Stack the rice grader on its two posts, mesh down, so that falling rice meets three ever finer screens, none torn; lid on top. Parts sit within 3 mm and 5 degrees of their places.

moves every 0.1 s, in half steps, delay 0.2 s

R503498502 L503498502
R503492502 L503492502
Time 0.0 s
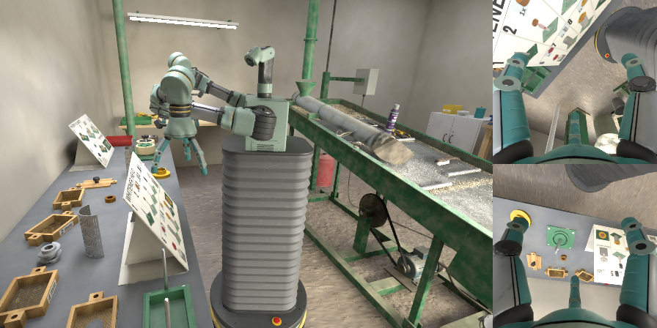C519 R431556543500600500500500400142t500418647i571541647m429541647e433513611 L454570439500600500500500600142t500582647i571459647m429459647e427531500

R503480502e500484500 L503478502e500486503
R503460502e500466500 L502458501e500468503
R503442502e500448500 L502440501e500450503
R504436501e500442500 L503436502e500444503
R504436501e500440500 L503436502e500444503
R502440501e500444500 L503440502e500446503
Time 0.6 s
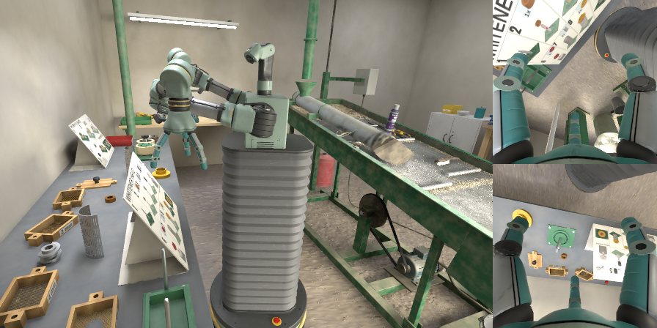C519 R431550543500600500500500400142t500418647i571541647m429541647e433508611 L454565439500600500500500600142t500582647i571459647m429459647e428526500

R502446501e499448502 L502446501e499452502
R502450501e497454500 L502450501e498458503
R503460502e494460501 L502460501e496466502
R503474502 L503474502
hold
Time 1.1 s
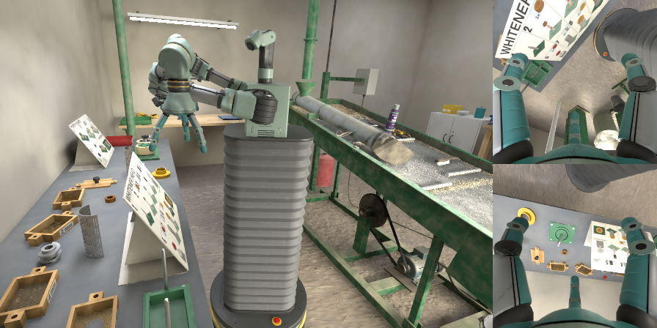C519 R431538543500600500500500400142t500418647i571541647m429541647e433495611 L454552439500600500500500600142t500582647i571459647m429459647e428513500

hold
hold
hold
hold
hold
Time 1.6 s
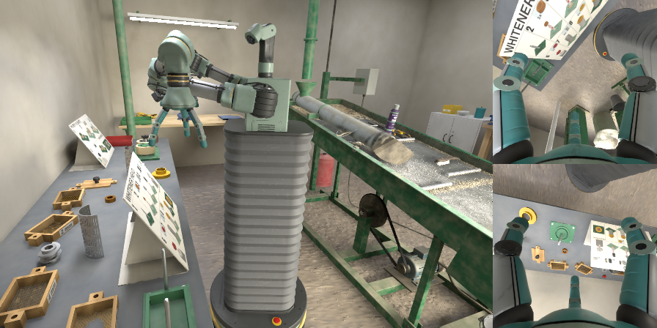C519 R431535543500600500500500400142t500418647i571541647m429541647e433492611 L454550440500600500500500600142t500582647i571459647m429459647e427510500

B500498504
B501495512
B503491522
B505487532
B506483541
B507479550
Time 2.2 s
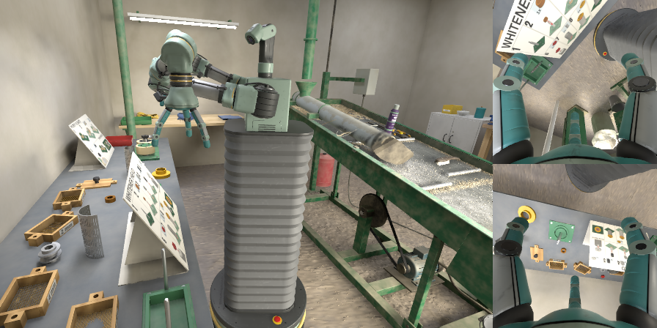C519 R431535541500600500503500400142t500418647i571541647m429541647e431492610 L457550439500600500497500600142t500582647i571459647m429459647e428510499

B508476558
B510473566
B511471572
B512469577
B512467582
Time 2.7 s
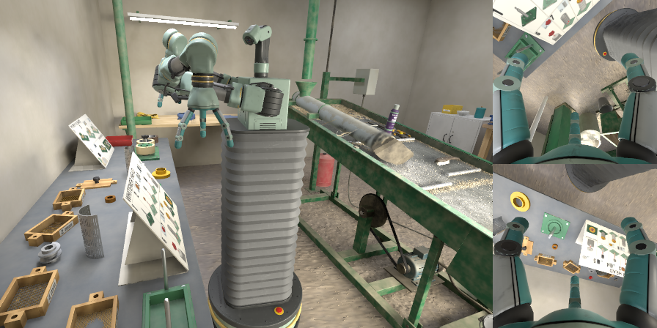C519 R430535535500600500521500402142t500418647i571541647m429541647e417492602 L473550439500600500479500598142t500582647i571459647m429459647e434510493

B513466585
B514465588
B514464588
B514464588
B513465587
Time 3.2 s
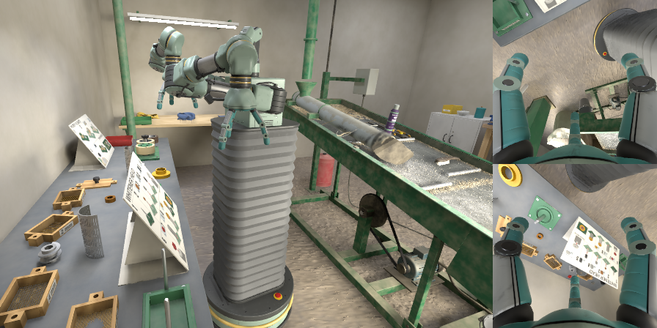C519 R430535524500600500548500412142t500418647i571541647m429541647e399492585 L499550444500600500452500588142t500582647i571459647m429459647e446510485

B513466585
B512467581
B512469576
B511472571
B509474564
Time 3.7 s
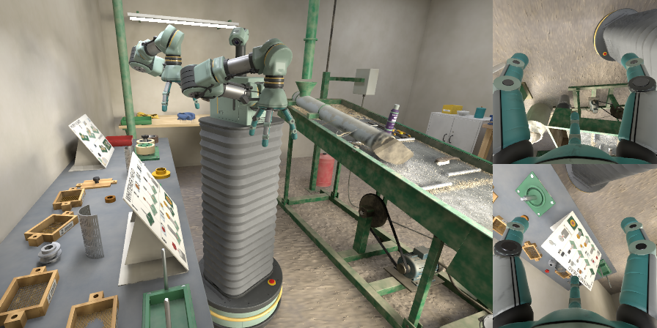C519 R433535513500600500572500430142t500418647i571541647m429541647e385492562 L523549457500600500428500570142t500582647i571459647m429459647e461510481

B508477556
B507480548
B506484540
B504488530
B502492520
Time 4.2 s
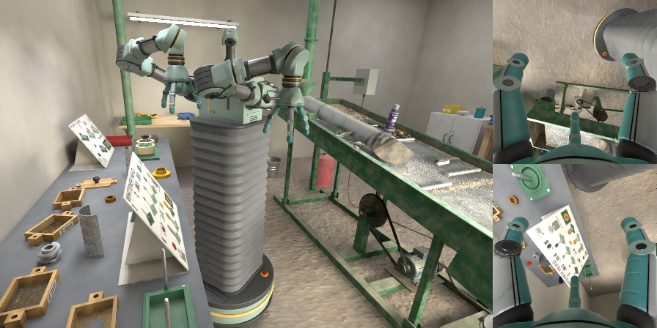C519 R437535506500600500585500447142t500418647i571541647m429541647e381492543 L537549471500600500415500553142t500582647i571459647m429459647e472510480

B501496510
hold
hold
hold
hold
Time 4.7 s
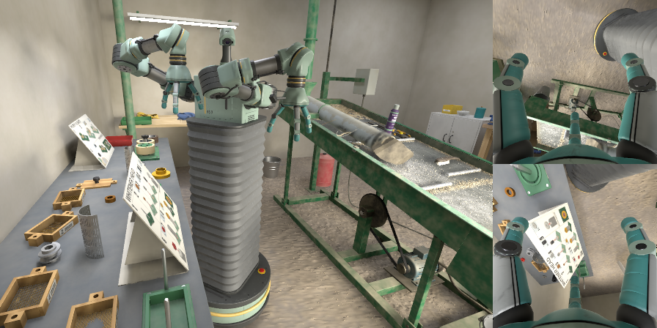C519 R439535504500600500588500453142t500418647i571541647m429541647e380492537 L541549476500600500412500547142t500582647i571459647m429459647e475510481

hold
hold
hold
hold
R486504505500486500500t500502500i499499500m501499500
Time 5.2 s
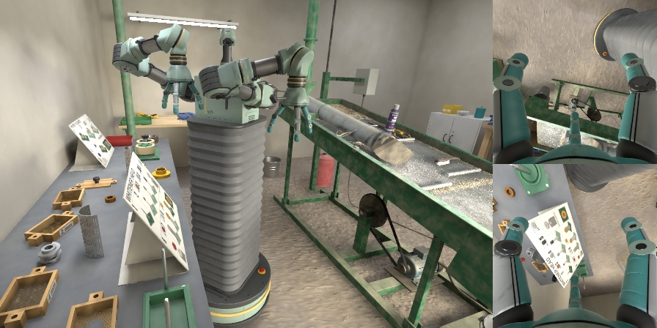C519 R439535504500600500588500453142t500418647i571541647m429541647e380492538 L541550475500600500412500547142t500582647i571459647m429459647e475510481

R470512507500472500500t500510500i492495500m508495500
R447524510500450500500t500512500i490494500m510494500
R429532514500434500500t500511500i491495500m509495500
R418538516500422500500t500507499i491495499m509495499
R412540516500418500500t500506500i491495500m509495500
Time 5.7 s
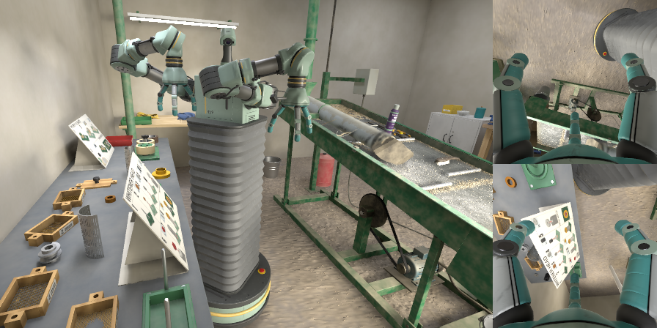C519 R434538505500600500595500469127t500429647i562536647m438536647e377493540 L541550475500600500412500547142t500582647i571459647m429459647e475510481

R412542514500416500500t500505500i491495500m509495500
R412542514498414499500t500506500i490494500m510494500
R414542515500414500500t500507500i490494500m510494500
R414540515500414500500t500508500i490494500m510494500
R414540515499414502500t500508500i490494500m510494500
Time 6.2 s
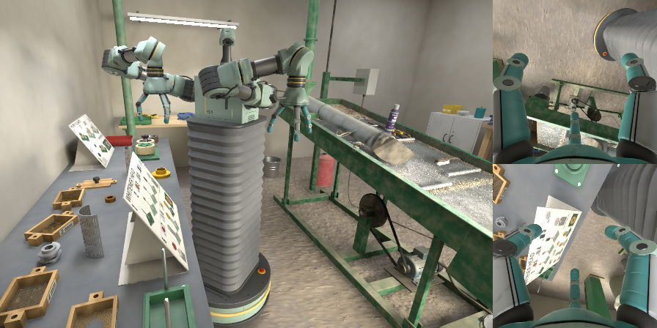C519 R416547507500600500596499529101t500438647i549528647m451528647e363497550 L541549475500600500412500547142t500582647i571459647m429459647e475510481

R412540514499414502500t500508500i490494500m510494500
R414542515500414500500t500508500i490494500m510494500
R415542513500414500500t500508500i489494500m511494500
R415542513500414500500t500511500i489494500m511494500
R415540513499414502500t500512500i489494500m511494500
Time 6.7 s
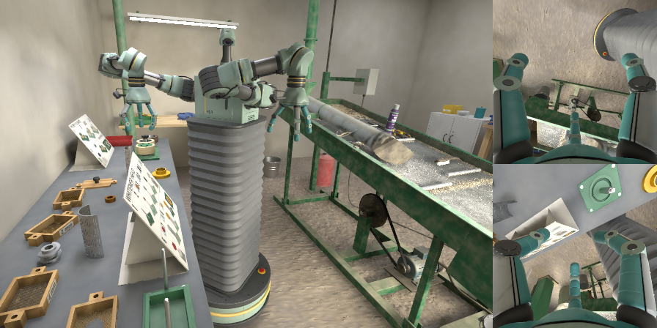C519 R397556509500600500560499580070t500450647i535520647m465520647e353500562 L541549476500600500412500547142t500582647i571459647m429459647e475510481

R412540514499414502500t500512500i495497500m505497500
R414540515499414502500t500512500i495497500m505497500
R414540515500414500500t500512500
R415540513500414500500t500506498i490494496m510494496
R415540513500414500500t500503500i499499500m501499500
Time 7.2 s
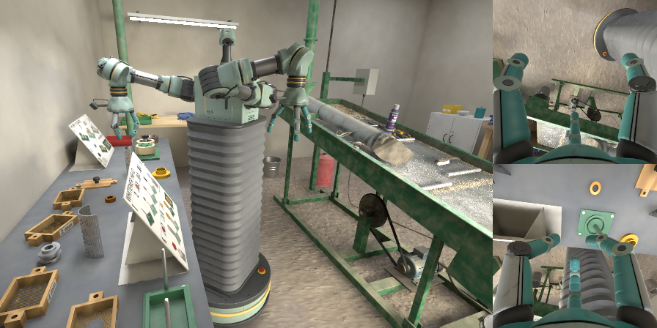C519 R378566511500600500502500600041t500468647i524513647m477513647e346504572 L541549476500600500412500547142t500582647i571459647m429459647e475510481

R415542513500414500500t500505499i494497498m506497498
R415542513499414502500t500512496i488494494m512493494
R415542513499414502500t500501500i500501500m500501500
R415540513499414502500t500498501i506503502m494504502
R415540513500414500500i510505504
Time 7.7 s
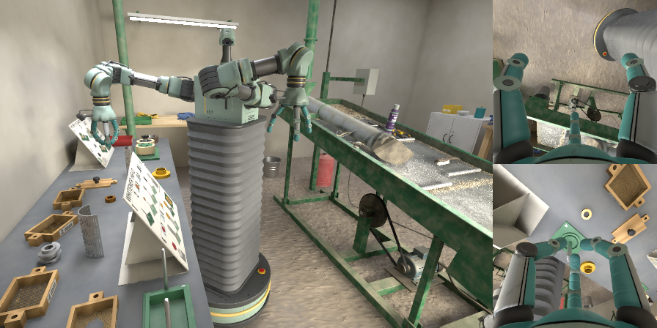C519 R359575513500600500443500582017t500480644i513508643m487507643e342508580 L541549476500600500412500547142t500582647i571459647m429459647e475510481

R415542513500414500500m494503502
R415546513500414500500
R416552512499414502500
R416562512499414502500
R418576513499416502500
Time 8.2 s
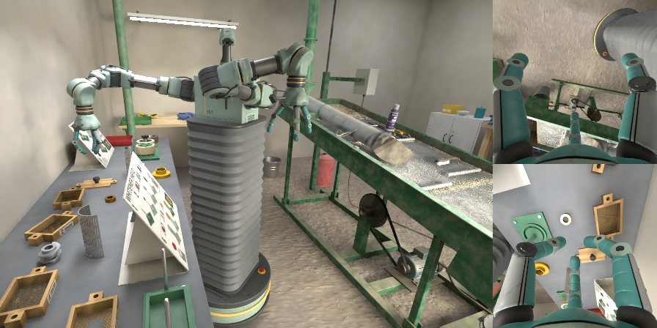C519 R341585515500600501406500533033t500475646i521512646m479512646e340512584 L541549476500600500412500547142t500582647i571459647m429459647e475510481

R420590512500420500500
R434602510500430500500
R446608509500444500500
R462612507499458502500
R474608505499472502500
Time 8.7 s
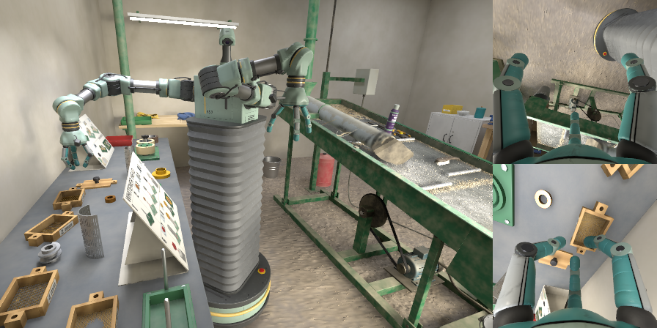C519 R324603517501600501403501477033t500475646i522512646m479512646e340521583 L541549476500600500412500547142t500582647i571459647m429459647e475510481

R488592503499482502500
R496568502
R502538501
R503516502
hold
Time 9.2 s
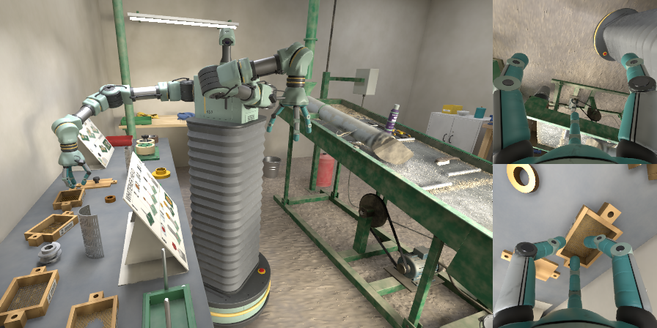C519 R319624517500600500408501460033t500475646i522512646m479512646e341534578 L541549476500600500412500547142t500582647i571459647m429459647e475510481

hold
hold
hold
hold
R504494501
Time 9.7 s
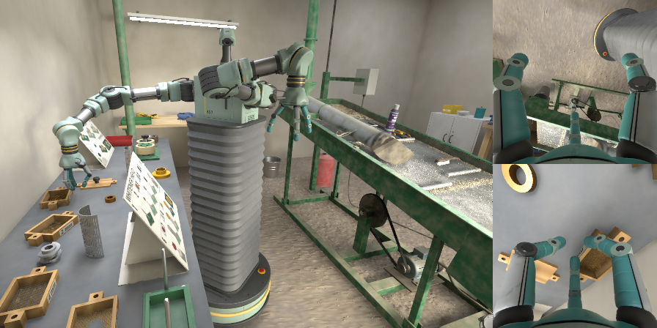C519 R319625517500600500408500460033t500475646i522512646m479512646e342536577 L541549476500600500412500547142t500582647i571459647m429459647e475510481

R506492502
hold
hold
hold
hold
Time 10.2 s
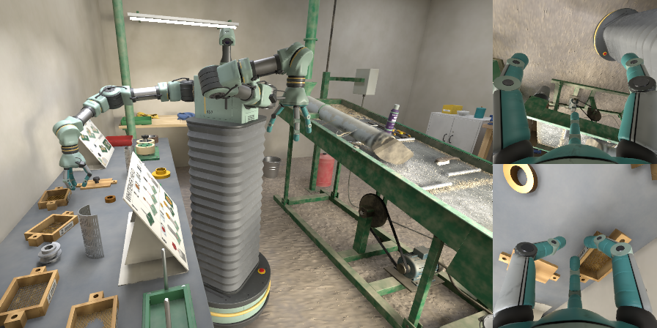C519 R319625517500600500408500460033t500475646i522512646m479512646e341535578 L541549476500600500412500547142t500582647i571459647m429459647e475510481

B498497507
B493492523
B488484542
R504494505 B484478556
B482476560
B483478555
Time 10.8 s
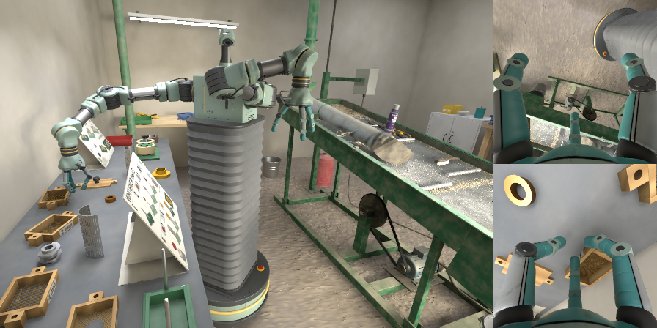C519 R323625509500600500412500453033t500475646i522512646m479512646e341535574 L548550484500600501408500540142t500582647i571459647m429459647e480510484

B487484542
B494492522
hold
hold
hold
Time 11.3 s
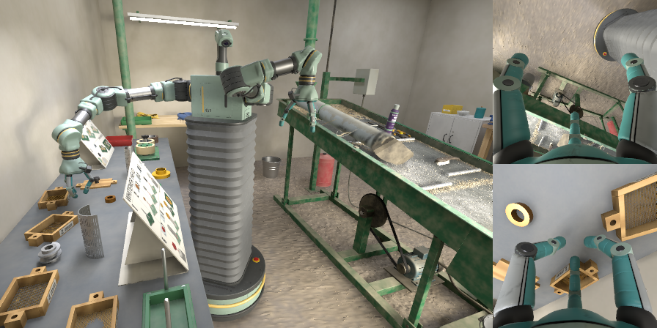C519 R331624498500600500419500441033t500475646i522512646m479512646e341535561 L557549507500600500404500527142t500582647i571459647m429459647e492510496

hold
hold
hold
hold
hold
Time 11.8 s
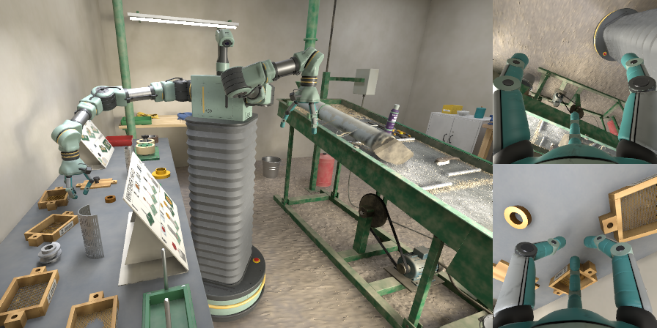C519 R332624497500600500419500441033t500475646i522512646m479512646e340535561 L557549505500600500404500527142t500582647i571459647m429459647e492510495

hold
hold
hold
hold
R502472504
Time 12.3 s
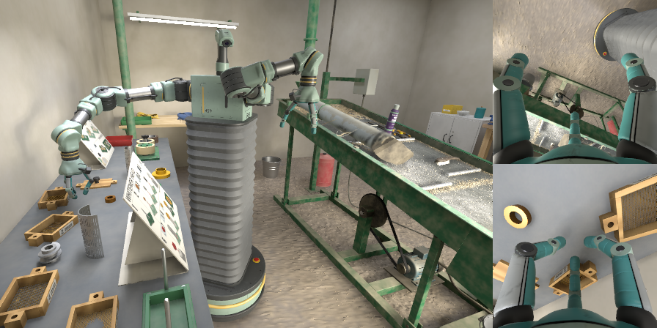C519 R332625497500600500419500441033t500475646i522512646m479512646e340535561 L557549504500600500404500527142t500582647i571459647m429459647e492510495

R502446504
R499410504
R493386510500502500500
R476374525500506500500
R456380542500510500500
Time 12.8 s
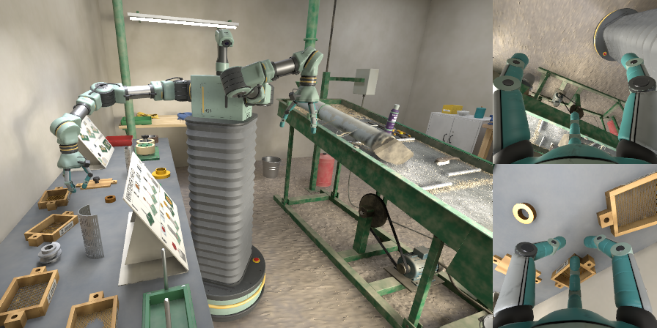C519 R331615497500600500419500441033t500475646i522512646m479512646e339531563 L557549505500600500404500527142t500582647i571459647m429459647e492510495

R430408565500514500500
R412442579501518498500
R402488586503520500500
R404526583502520501500
R420566570502516501500
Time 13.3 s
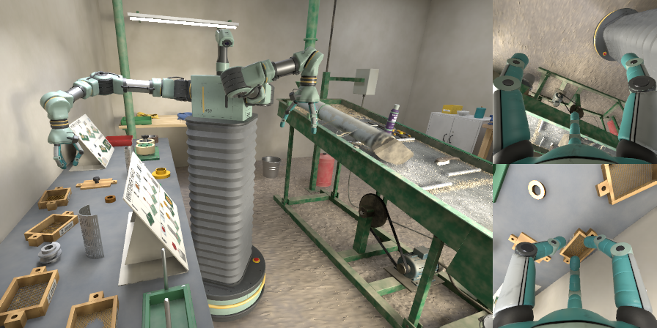C519 R319596508500600500414500449033t500475646i522512646m479512646e334519574 L557549505500600500404500527142t500582647i571459647m429459647e492510495

R439592554499512502500 L503500500
R462608537500508500500
R477610523499506502500
R490596513
R498574506
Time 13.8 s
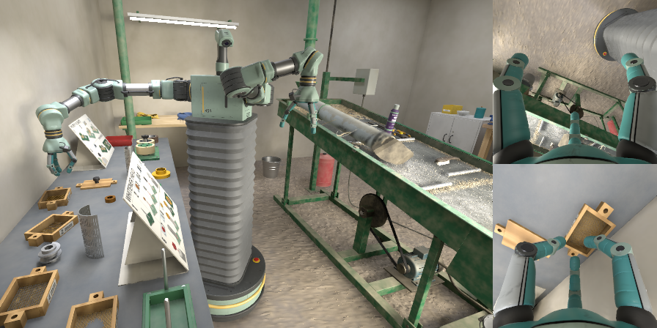C519 R303612520501600500409501458033t500475646i522512646m479512646e331527581 L557549505500600500404500527142t500582647i571459647m429459647e492510495

R502542504
hold
hold
hold
R503514502
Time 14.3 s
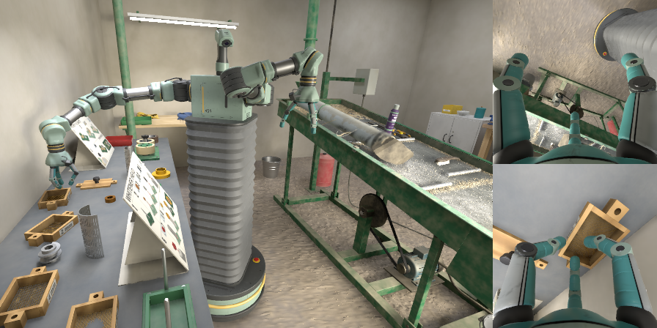C519 R302625521500600500409500459033t500475646i522512646m479512646e332536578 L557549505500600500404500527142t500582647i571459647m429459647e492510495

R502534501t500504499i495497498m505497498
R503552500t500502500i498499500m501499500
R502554501t500505498i493496497m507496497
R504550501t500499501i501501501m499501501
R503544502t500504499i495497498m506497498
R506528502t500500502i501501502m499500502
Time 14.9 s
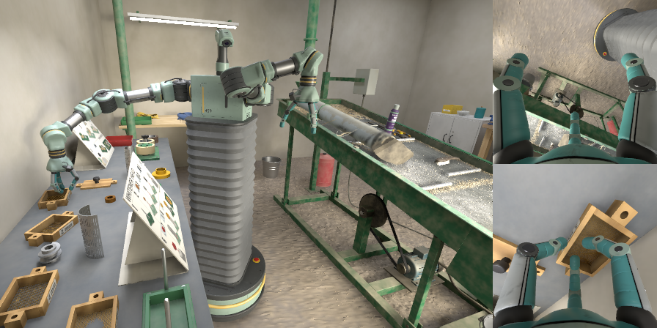C519 R302632520500600500409500459027t500478646i518510645m481511646e334541575 L557549505500600500404500527142t500582647i571459647m429459647e492510495

R505514504t500503500i498499501m502499501
R505502504t500503501m501499502
Rt500505500i497498500m503498500
Ri496498500m504498500
Rt500505500m505498500
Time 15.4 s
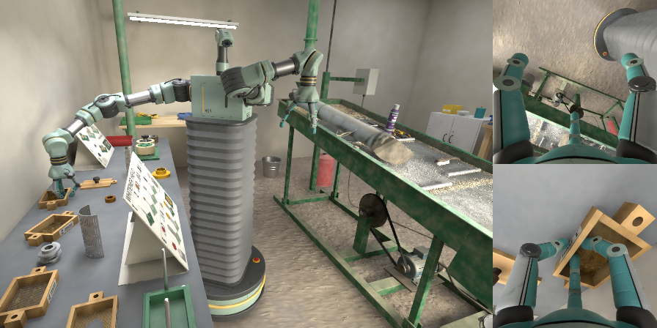C519 R302639521500600500409500459022t500481646i516509646m484509646e336545573 L557549505500600500404500527142t500582647i571459647m429459647e492510495

Rt500499500i496498500m504498500
Rt500499500i496498500m504497500
Ri496497500m500499500
Ri496497500
Ri496497500
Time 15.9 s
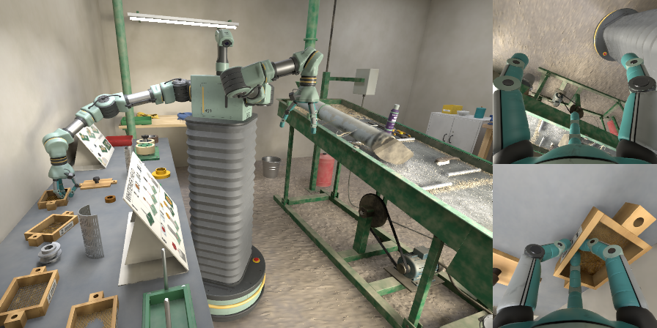C519 R302639521500600500409500459013t500484647i512507647m489507647e336545573 L557549505500600500404500527142t500582647i571459647m429459647e492510495

Ri495497500
Ri495496500
Rt500506497i493495495m507496496
Rt500516492i483488486m519489488
R503492502t500525485i474483475m528484477
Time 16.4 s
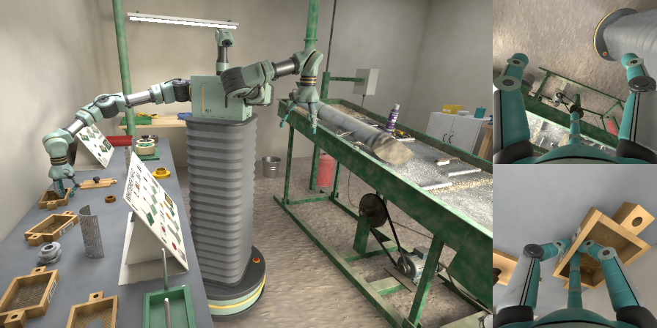C519 R302639521500600500409500459011t500483647i507505648m488507647e336545573 L557549505500600500404500527142t500582647i571459647m429459647e492510495

R503474502t500527484i474482475m528484476
R503448502i475483476m526484477
R503412502t500525485m526484478
R505386504i475482476
R504366501t500524485i474483475
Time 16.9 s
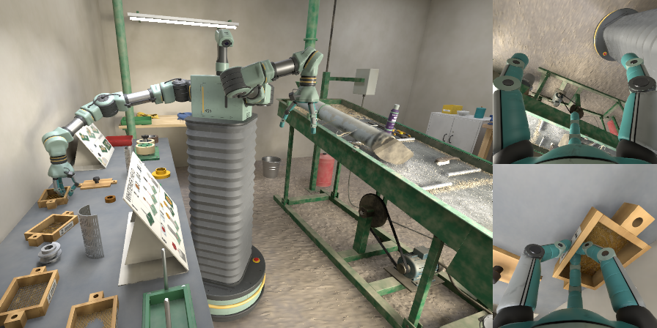C519 R302636520500600500409500459002t500486646i504504645m494505644e335543574 L557549505500600500404500527142t500582647i571459647m429459647e492510495

R505358504
R503356502
R503356502e496426515
R506358499
R510358497500502500500
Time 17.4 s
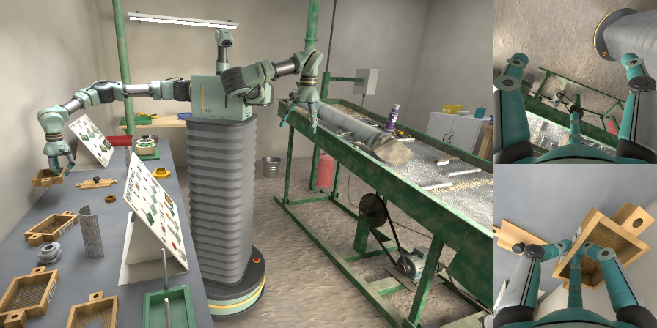C519 R302610521500600500409500459002t500486646i504504645m494505644e330528582 L557549505500600500404500527142t500582647i571459647m429459647e492510495

R520360490500506500500
R530362483500510500500
R549370472500516500500
R563382460502522501500
R581400449502530501500
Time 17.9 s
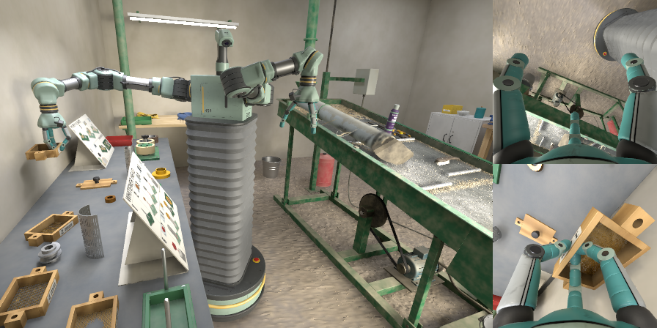C519 R304581519500600499408500461002t500486646i504504645m494505644e331514585 L557549505500600500404500527142t500582647i571459647m429459647e492510495

R594420439500534500500
R605442431500538500500
R610460428500540500500
R613476427500542500500
R608488431500540500500
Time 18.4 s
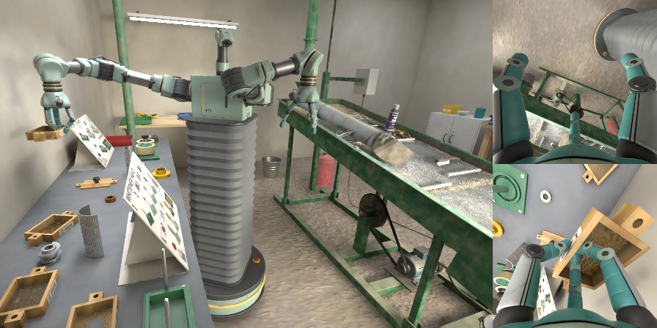C519 R321561508500600500402500481002t500486646i504504645m494505644e335503578 L557549505500600500404500527142t500582647i571459647m429459647e492510495

R591494443498532499500
R567498458498524499500
R539496479498514499500
R518496493
hold
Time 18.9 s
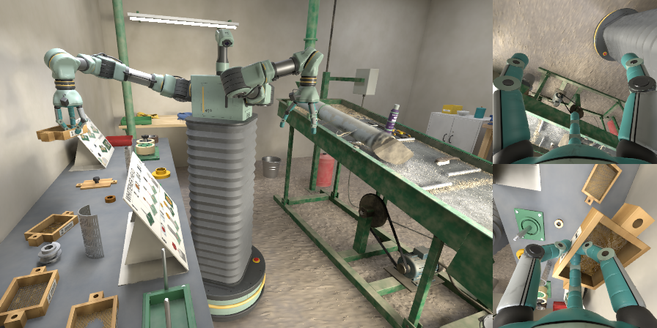C519 R341559495500600500400500507002t500486645i504504645m494505644e341501566 L557550505500600500404500527142t500582647i571459647m429459647e492510495

hold
hold
hold
B503503503
B510510508
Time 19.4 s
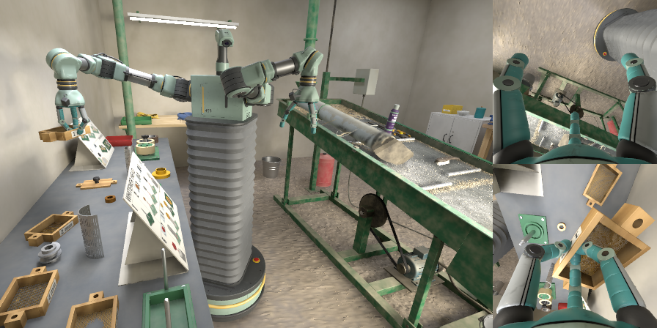C519 R343559494500600499401501510002t500486645i504504645m494505644e342501565 L557549505500600500404500527142t500582647i571459647m429459647e492510495

B518518515
B525525521
B530531526
B536538531
B541543536
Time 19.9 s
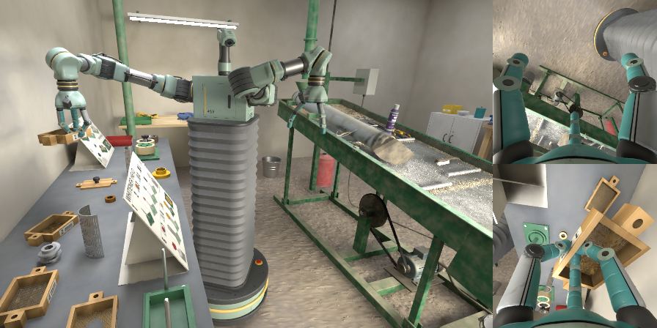C519 R353559479501600499400501506002t500486645i504504645m494505644e348501552 L566549500500600500403500522142t500582647i571459647m429459647e500511488

B546547540
B548550542
B550553543
B551554545
B551554545
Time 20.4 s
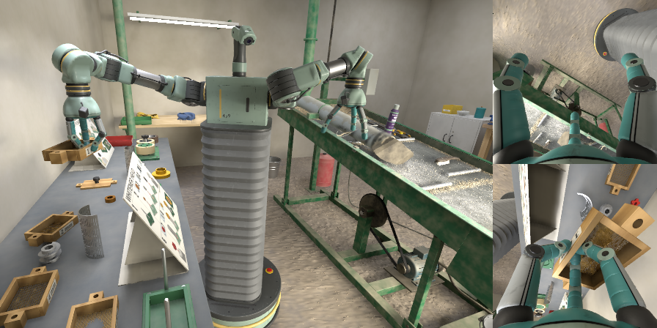C519 R388559437501600500400501492002t500486645i504504645m494505644e371501512 L597549486500600500400500509142t500582647i571459647m429459647e531510467

B550553544
B548551542
B545548540
B541543536
B536537531
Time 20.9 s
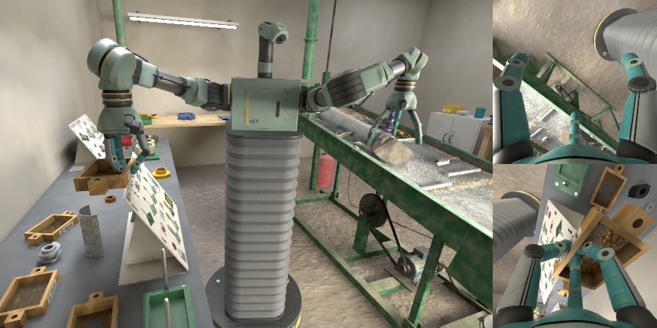C519 R435559395500600500403500477002t500486645i504504645m494505644e406501467 L634550475500600500400500494142t500582647i571459647m429459647e571510447

B530531526
B524525521
B517517515
B510510508
hold
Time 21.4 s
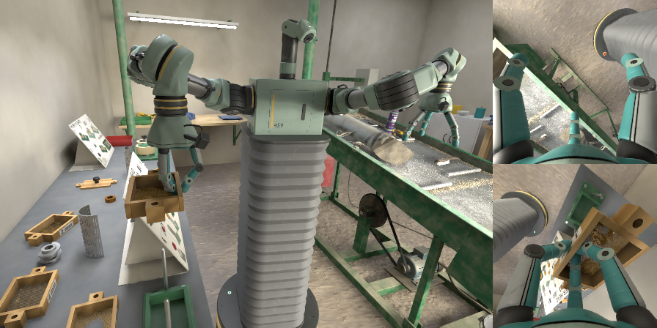C519 R468559373500600500405500468002t500486645i504504645m494505644e434501440 L658550472500600500401500484142t500582647i571459647m429459647e600510437

hold
hold
hold
hold
hold
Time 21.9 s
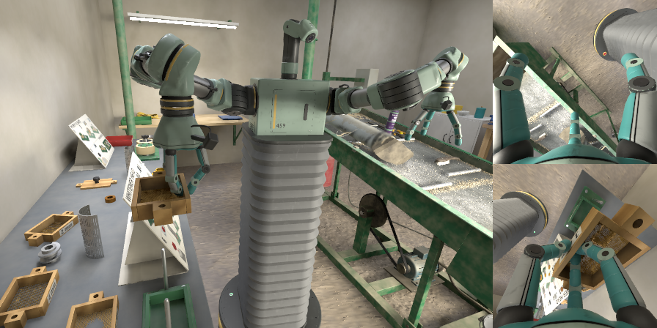C519 R469559372501600500406501467002t500486645i504504645m494505644e438501436 L659549473500600500401500484142t500582647i571459647m429459647e604510436

hold
hold
hold
hold
hold
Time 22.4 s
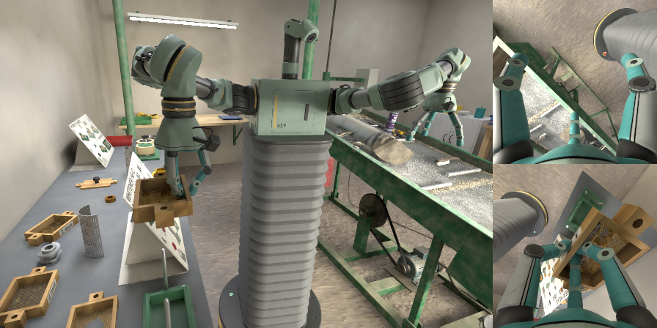C519 R471559371500600500406500467002t500486645i504504645m494505644e439501436 L660550472500600500401500484142t500582647i571459647m429459647e604510436

hold
R502516501
R502536501
R499566502499500502500
R497586500
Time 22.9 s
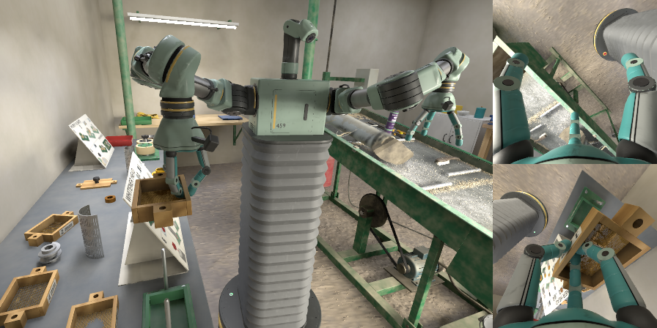C519 R470560372501600500406500467002t500486645i504504645m494505644e439501436 L659549472500600500401500484142t500582647i571459647m429459647e604510436

R497602500
R497608500499498502500
R498608499
R498604499
R500590500499500502500
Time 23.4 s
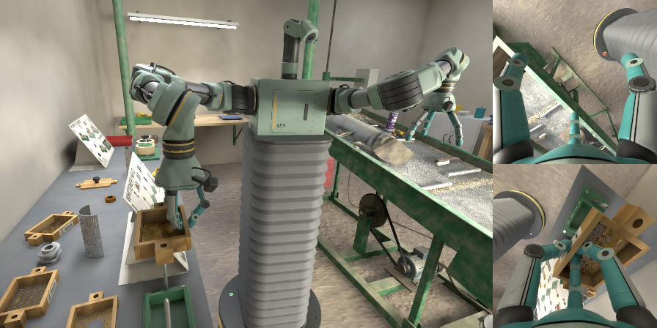C519 R469580371500600499406499467002t500486645i504504645m494505644e437511434 L659549472500600500401500484142t500582647i571459647m429459647e604510436

R500572503
R500548503
R500528503
hold
hold
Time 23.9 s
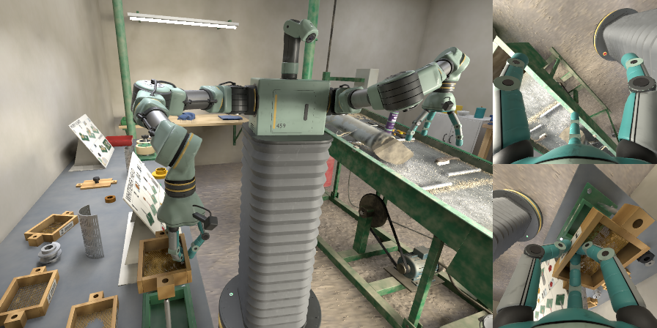C519 R469597370499600499406499466002t500486645i504504645m494505644e438521433 L659549472500600500401500484142t500582647i571459647m429459647e604510436

hold
R502500504499500502500
R502506504
R500512503
R500514503499500502500
R500516503
